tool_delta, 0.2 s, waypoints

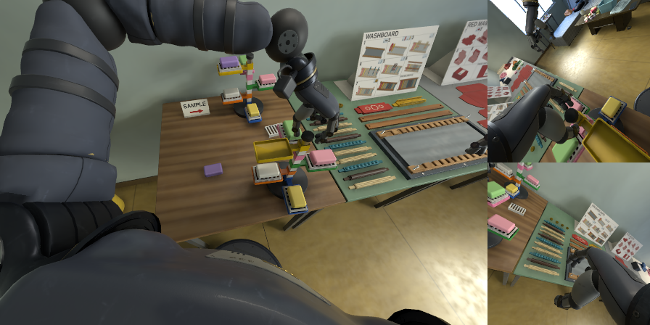R 498 276 167, 1 100 0, 6 0 100, 70, tips 15 4 125, 23 89 126, 6 89 125, -10 40 66, -22 39 59. L 165 314 285, -1 100 0, -96 -1 27, 38, tips 15 -21 124, 24 -73 125, 6 -74 126, -10 -40 66, -21 -39 60. Base. Head 18 57. Camera 1376, 0 84 54, 100 0 0

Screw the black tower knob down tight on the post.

R499500500500500499501i500500500m500499500r500500500l500500500 L501499499500500430501t500500500i500499500r500500500l501500500 B500500500
